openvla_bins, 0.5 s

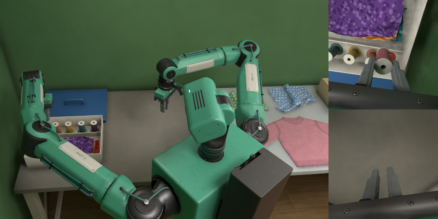R 0 -6 1431, -5 75 66, -51 55 -67, 15. L -538 36 1427, -4 75 66, -99 4 -10, 30. Base. Camera 1136, 5 -75 -66

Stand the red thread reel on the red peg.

128 128 128 128 128 128 34 122 122 134 129 127 129 61 128 128 128
